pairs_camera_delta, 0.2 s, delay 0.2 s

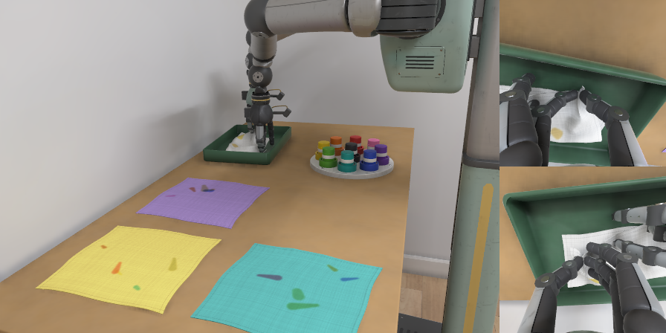R 34 -138 1587, 4 94 33, -30 32 -90, 0, tips 0 -7 145, 23 15 147, 0 8 147, -23 15 147. L 39 -62 1457, 3 94 33, -18 33 -93, 0, tips 0 4 144, 23 -78 145, 0 -14 146, -23 -78 145. Base. Camera 443, -4 -94 -33

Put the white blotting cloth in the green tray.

R: position x=-2 y=+0 z=-2 rotation rx=+0.1 ry=+0.0 rz=+0.0 thumb thumb_x=+0 thumb_y=+14 thumb_z=-7 index index_x=+0 index_y=+0 index_z=+0 middle middle_x=+0 middle_y=-21 middle_z=-10 ring ring_x=+0 ring_y=+0 ring_z=+1 | L: position x=-8 y=-12 z=-6 rotation rx=-0.1 ry=+2.1 rz=+0.5 grip=+1 thumb thumb_x=+0 thumb_y=-11 thumb_z=-6 index index_x=+0 index_y=-1 index_z=+1 middle middle_x=+0 middle_y=+20 middle_z=-9 ring ring_x=+0 ring_y=+1 ring_z=+0 | base forward=+0 left=+0 turn_left=+0.0
